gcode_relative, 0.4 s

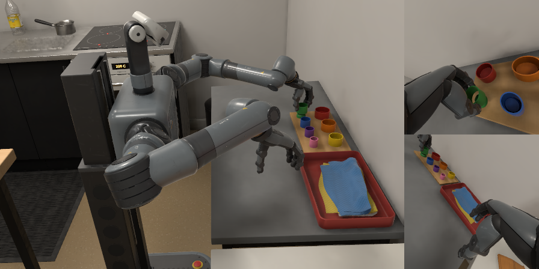R 426 -190 179, -1 0 -100, 95 32 -1, 79, tips 16 -1 124, 28 95 125, 6 95 124, -17 95 121. L 622 376 66, -1 0 -100, -80 -60 1, 38, tips 17 -18 123, 26 -74 125, 6 -72 124, -13 -42 57. Base. Camera 268 -1098 829, -4 86 -51, 100 1 -7

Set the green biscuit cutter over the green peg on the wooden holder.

T1 G91 G1 X0.0 Y0.0 Z0.0 A0.0 B0.0 C0.0 S79.5
T2 G91 G1 X-0.7 Y1.3 Z-2.8 A0.0 B0.0 C0.0 S23.4
